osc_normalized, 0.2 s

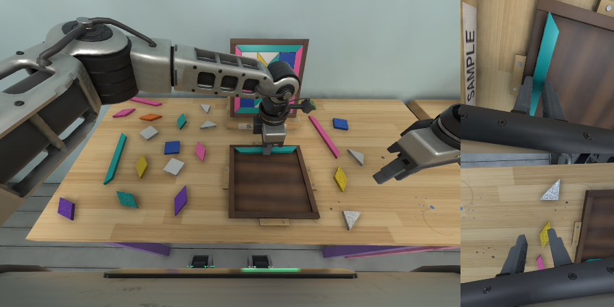R 271 -326 982, 0 0 -100, -19 98 0, 33. L 410 -106 891, 0 -5 -100, -100 1 0, 16. Base. Head 0 55. Camera 112 0 1285, 57 0 -82, 0 -100 0

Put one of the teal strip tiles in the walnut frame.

[0.000, 0.000, 0.000, 0.000, 0.000, 0.000, 0.40, 0.000, 0.007, -0.012, 0.042, 0.000, 0.000, 1.00, 0.000, 0.000, 0.000, 0.000, 0.000]
